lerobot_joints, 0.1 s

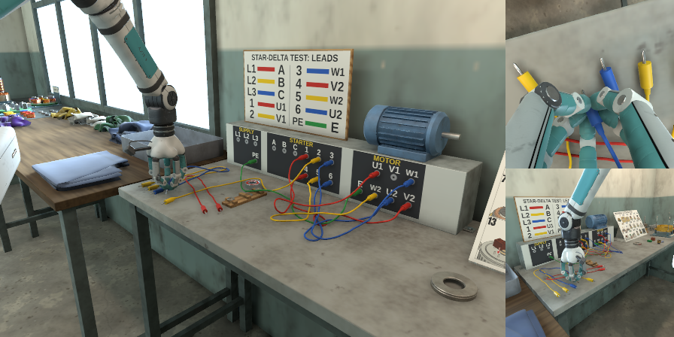R joints -39 47 95 0 37 -1, 495 360 29, 0 0 -100, 76 65 0, 12, tips 0 -12 142, 12 -3 146, 12 11 144, -10 10 144, -10 -3 146. Torso joints 701. Camera 290 -667 403, 40 86 -31, 91 -42 -1
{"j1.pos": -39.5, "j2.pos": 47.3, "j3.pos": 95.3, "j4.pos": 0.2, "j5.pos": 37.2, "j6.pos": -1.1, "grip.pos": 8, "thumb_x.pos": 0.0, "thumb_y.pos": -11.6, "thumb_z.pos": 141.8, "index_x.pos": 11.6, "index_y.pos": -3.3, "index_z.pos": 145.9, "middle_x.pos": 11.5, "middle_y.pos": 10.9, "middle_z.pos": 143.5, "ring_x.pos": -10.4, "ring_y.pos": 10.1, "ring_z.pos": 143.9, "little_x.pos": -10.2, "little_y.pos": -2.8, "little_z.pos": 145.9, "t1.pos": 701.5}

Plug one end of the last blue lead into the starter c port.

{"j1.pos": -39.5, "j2.pos": 46.8, "j3.pos": 95.4, "j4.pos": 0.2, "j5.pos": 37.6, "j6.pos": -1.1, "grip.pos": 0, "thumb_x.pos": 0.0, "thumb_y.pos": 1.0, "thumb_z.pos": 133.3, "index_x.pos": -21.3, "index_y.pos": 7.7, "index_z.pos": 116.9, "middle_x.pos": -8.6, "middle_y.pos": -9.2, "middle_z.pos": 122.5, "ring_x.pos": 9.5, "ring_y.pos": -11.8, "ring_z.pos": 121.9, "little_x.pos": 22.7, "little_y.pos": 8.1, "little_z.pos": 115.9, "t1.pos": 701.6}
